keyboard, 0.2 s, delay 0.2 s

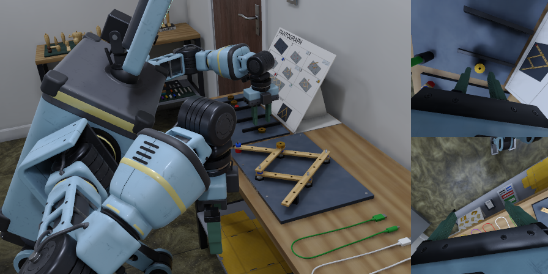R -21 513 613, 0 100 -1, 3 1 100, 110. L 144 691 1365, 0 100 0, 94 0 35, 38. Base. Camera 744, -4 48 88, 100 8 0

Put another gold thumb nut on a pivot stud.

L> f14
